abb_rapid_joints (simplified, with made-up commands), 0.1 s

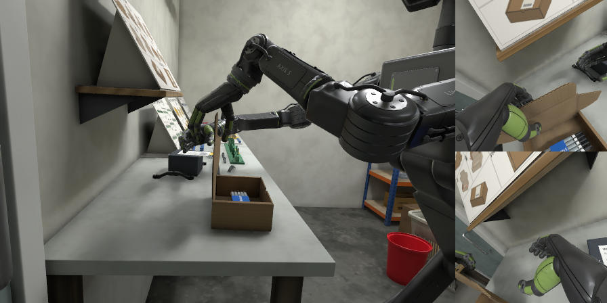R joints 56 51 -61 70 143 -35 -1, 625 -217 996, 5 95 -31, 100 -5 1, 63, tips 15 8 124, 21 86 125, 4 85 125, -12 86 122, -27 88 109. L joints 74 14 -57 86 45 -89 59, 579 -8 1045, -5 -20 -98, -100 4 4, 40, tips 15 -20 124, 21 -74 125, 4 -75 125, -12 -75 121, -27 -77 109. Torso joints 434. Base. Camera 592 681 1144, -7 -98 -19, -100 6 5
T_ROB_R: MoveAbsJ [55.8,50.9,-60.6,70.0,142.9,-34.7,-0.7], v10, fine, tool0;
T_ROB_R: g_MoveTo 62.6;
T_ROB_R: Set_thumb [14.7,7.9,124.2];
T_ROB_R: Set_index [20.8,85.7,125.0];
T_ROB_R: Set_middle [4.5,85.4,124.9];
T_ROB_R: Set_ring [-12.5,86.1,121.7];
T_ROB_R: Set_little [-27.3,88.1,109.0];
T_ROB_L: MoveAbsJ [73.6,14.0,-57.1,86.1,45.5,-88.6,58.9], v10, fine, tool0;
T_ROB_L: g_MoveTo 39.6;
T_ROB_L: Set_thumb [14.6,-19.6,124.1];
T_ROB_L: Set_index [20.8,-73.8,124.9];
T_ROB_L: Set_middle [3.8,-74.5,125.1];
T_ROB_L: Set_ring [-12.3,-74.9,121.3];
T_ROB_L: Set_little [-27.4,-77.0,109.1];
Set_torso [433.7];
Set_base [0.0,0.0,0.0];

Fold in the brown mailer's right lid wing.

T_ROB_R: g_MoveTo 62.5;
T_ROB_R: Set_thumb [14.8,7.4,124.4];
T_ROB_R: Set_index [20.7,85.5,125.0];
T_ROB_R: Set_ring [-12.5,85.9,121.7];
T_ROB_R: Set_little [-27.2,87.9,108.7];
T_ROB_L: MoveAbsJ [73.5,14.0,-57.1,86.1,45.4,-88.5,58.9], v10, fine, tool0;
T_ROB_L: g_MoveTo 37.5;
T_ROB_L: Set_thumb [14.6,-21.9,124.1];
T_ROB_L: Set_index [20.7,-71.9,124.9];
T_ROB_L: Set_middle [3.8,-72.0,125.1];
T_ROB_L: Set_ring [-12.3,-72.3,121.3];
T_ROB_L: Set_little [-27.3,-74.4,109.1];
Set_base [-0.1,0.1,0.0];
